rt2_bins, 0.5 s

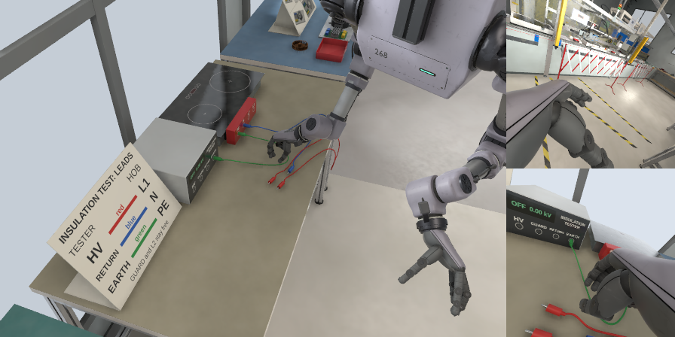R 65 -399 85, 24 -9 -97, 5 -99 11, 22, tips 15 28 124, 22 66 125, 5 65 125, -11 40 66, -27 37 60. L 361 309 331, 83 10 -55, 17 -98 8, 96, tips 15 12 123, 26 -105 124, 5 -106 125, -16 -106 122, -40 -102 103. Base. Camera 971 389 1158, -51 -52 -69, -71 71 0

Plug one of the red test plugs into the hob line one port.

0 137 145 124 124 124 153 196 128 128 128 128 128 128 128 128 128 128 128 128 128 128 128 128 128 128 128 128 128 0 128 128 128 128 128 128 128 128 128 128 128 128 128 128 128 128 128 128
